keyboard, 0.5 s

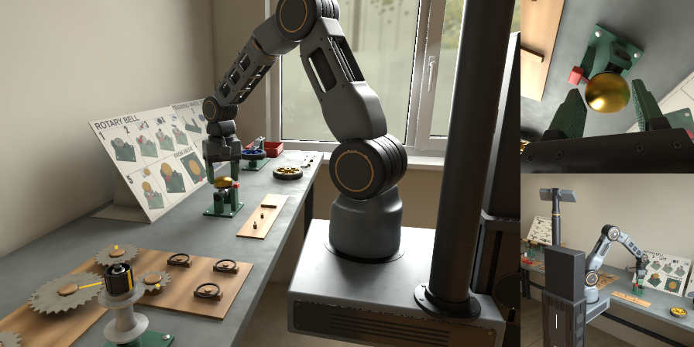R -109 285 937, -1 100 1, -92 -1 -38, 58. Base. Camera 1206, 0 28 96, 100 2 0

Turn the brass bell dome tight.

> r1 q60
